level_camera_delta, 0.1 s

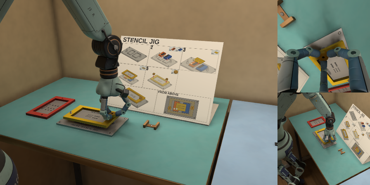R -103 422 815, 0 100 0, -99 0 -14, 20, tips 0 -19 131, 15 9 132, -15 9 132. Base. Camera 457, -1 38 93, 100 2 0

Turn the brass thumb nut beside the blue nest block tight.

R500500500501559501485t500507496i490494493m510493493 B500500500
